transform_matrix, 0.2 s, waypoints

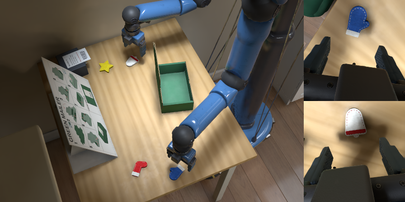R 468 -114 86, 0 0 -100, 72 -69 0, 88. L 337 464 87, 0 0 -100, 72 -69 0, 84. Base. Camera 466 995 1468, -3 -51 -86, -99 11 -3
right matrix: 0.693 0.721 0.000 0.468 0.721 -0.693 -0.003 -0.114 -0.002 0.002 -1.000 0.086; gripper: 0.088
left matrix: 0.692 0.722 0.000 0.337 0.722 -0.692 -0.002 0.464 -0.001 0.002 -1.000 0.087; gripper: 0.084
base: 0.000 0.000 0.000

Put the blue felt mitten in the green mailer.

right matrix: 0.694 0.720 0.001 0.468 0.720 -0.694 -0.002 -0.114 -0.001 0.002 -1.000 0.086
left matrix: 0.698 0.716 0.000 0.342 0.716 -0.698 -0.002 0.467 -0.001 0.001 -1.000 0.075; gripper: 0.071
